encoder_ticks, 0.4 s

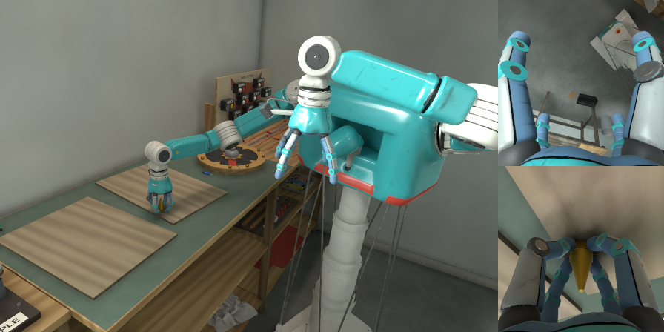R joints 39 39 -19 59 -134 92 58, 530 -442 872, 0 0 -100, -60 80 0, 23, tips 0 -18 123, 18 0 124, 0 19 124, -19 0 124. L joints 102 42 -68 80 -74 103 -28, 484 124 1242, 0 0 -100, 0 -100 0, 126, tips 0 73 123, 73 0 123, 0 -73 123, -73 0 123. Torso joints 542. Base. Camera 986 507 1504, -62 -68 -40, -76 65 7
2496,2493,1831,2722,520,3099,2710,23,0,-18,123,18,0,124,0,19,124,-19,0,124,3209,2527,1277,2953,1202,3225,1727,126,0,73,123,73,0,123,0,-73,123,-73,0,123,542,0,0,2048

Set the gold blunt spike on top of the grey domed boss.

2497,2502,1834,2741,526,3116,2717,6,0,-6,116,0,0,113,0,0,113,0,0,113,3209,2527,1277,2954,1202,3225,1728,126,0,73,123,73,0,123,0,-73,123,-73,0,123,542,0,0,2048
